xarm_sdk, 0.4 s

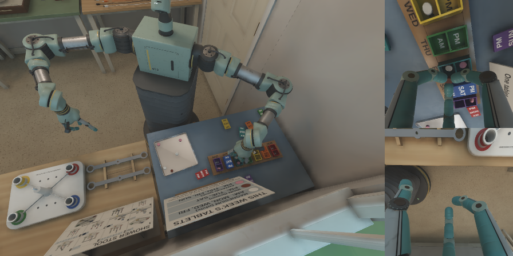R 443 -365 99, 0 0 -100, 1 -100 0, 62, tips 0 -85 146, 13 8 147, -14 8 147. L 380 489 53, 0 0 -100, 74 67 0, 9, tips 0 13 131, 11 -6 131, -11 -6 131. Base. Camera 759 252 959, -47 -4 -88, -22 97 7
right.set_servo_cartesian([442.9, -365.3, 99.5, -179.9, 0.2, 0.6])
right.set_gripper_position(370)
right.move_thumb(0.0, -85.3, 146.4)
right.move_index(13.5, 7.9, 146.8)
right.move_middle(-13.7, 8.1, 146.6)
left.set_servo_cartesian([380.0, 489.2, 52.7, -179.8, 0.2, 132.2])
left.set_gripper_position(56)
left.move_thumb(0.0, 12.8, 131.0)
left.move_index(11.2, -5.9, 131.0)
left.move_middle(-10.9, -6.4, 131.0)
base.move(0.0, 0.0, 0.0)

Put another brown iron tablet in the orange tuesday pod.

right.set_servo_cartesian([442.9, -365.3, 99.4, -179.9, 0.2, 0.6])
right.set_gripper_position(365)
right.move_thumb(0.0, -84.6, 146.4)
right.move_index(13.3, 7.7, 146.7)
right.move_middle(-13.7, 8.0, 146.6)
left.set_servo_cartesian([338.6, 623.0, 52.5, -180.0, 0.0, 132.2])
left.set_gripper_position(0)
left.move_thumb(0.0, 6.8, 127.0)
left.move_index(1.9, -0.6, 124.1)
left.move_middle(-1.6, -1.0, 124.1)
